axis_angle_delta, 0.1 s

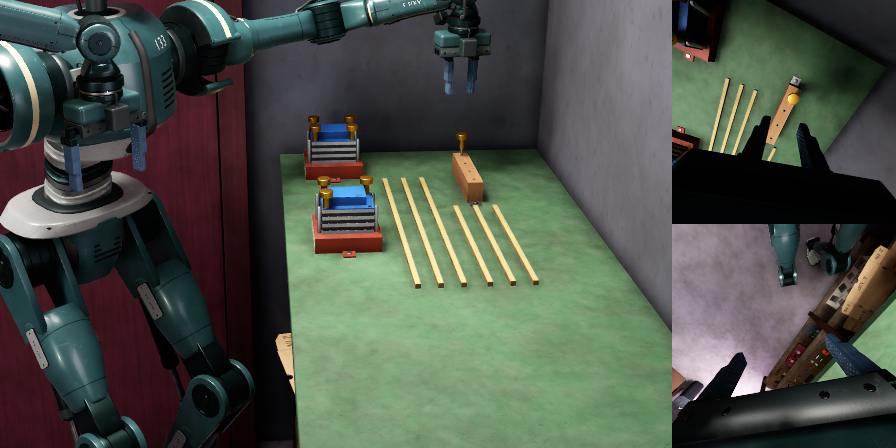R 291 -198 1052, 0 0 -100, 0 100 0, 110. L 328 697 1002, 0 0 -100, 56 83 -1, 37. Base. Camera 1562 -1133 1623, -60 70 -39, 76 65 0

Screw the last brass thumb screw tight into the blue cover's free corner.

right position: 0.0 0.0 0.0
left position: 0.2 1.9 -4.3; rotation: 0.11 -0.01 0.99 6.2
base: 0.0 0.0 0.0
